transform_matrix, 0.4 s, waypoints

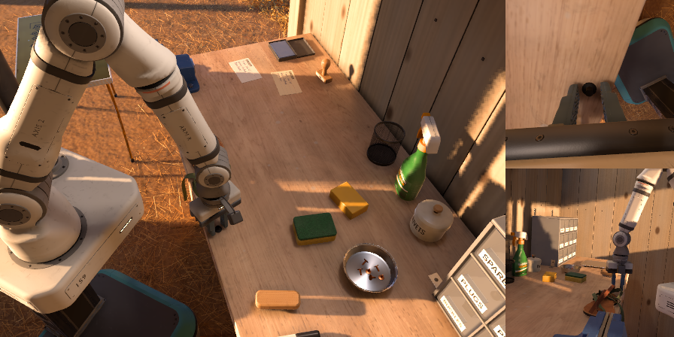R 358 221 897, -1 0 -100, -43 -90 1, 27. Camera 668 -233 1748, -28 59 -76, 90 44 0
matrix: 0.903 -0.431 -0.006 0.358 -0.431 -0.903 -0.005 0.221 -0.003 0.007 -1.000 0.897; gripper: 0.027

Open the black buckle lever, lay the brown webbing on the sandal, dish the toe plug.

matrix: 0.902 -0.431 -0.005 0.358 -0.431 -0.902 -0.004 0.221 -0.003 0.006 -1.000 0.896; gripper: 0.005
